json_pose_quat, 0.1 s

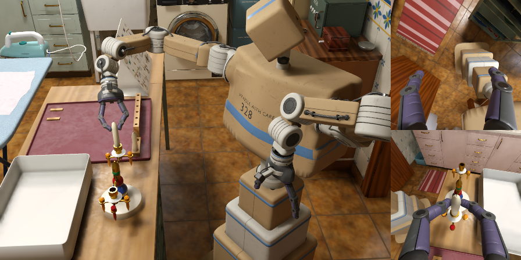R 455 -356 1063, 35 70 -62, 90 -45 0, 15, tips 0 -16 146, 0 15 147. L 260 227 1041, 0 0 -100, 0 -100 0, 126, tips 0 75 146, 0 -74 147. Base. Camera 957 760 1894, -50 -64 -58, -79 62 -1
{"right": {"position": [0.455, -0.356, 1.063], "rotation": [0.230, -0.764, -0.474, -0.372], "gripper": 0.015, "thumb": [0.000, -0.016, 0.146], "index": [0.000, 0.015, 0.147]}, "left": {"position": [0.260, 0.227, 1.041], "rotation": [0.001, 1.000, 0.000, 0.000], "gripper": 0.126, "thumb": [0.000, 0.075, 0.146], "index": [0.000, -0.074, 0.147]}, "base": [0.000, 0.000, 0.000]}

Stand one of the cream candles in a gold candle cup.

{"right": {"position": [0.455, -0.356, 1.059], "gripper": 0.000, "thumb": [0.000, 0.000, 0.139], "index": [0.000, -0.008, 0.136]}, "left": {"position": [0.260, 0.228, 1.041]}}
